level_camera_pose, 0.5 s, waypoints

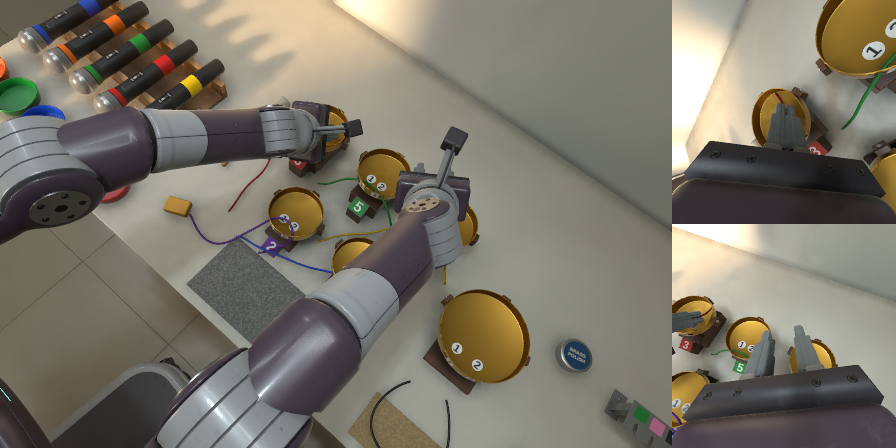R 208 564 337, 29 64 72, 96 -21 -20, 30. L 51 655 473, 40 73 55, -5 62 -78, 2. Camera 749, 9 91 40, 100 -10 0
R552641334529564572596479480030 L513664368540573555495562422002

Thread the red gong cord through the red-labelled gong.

R552641334529563572596479480030 L510660368562569538495551414000
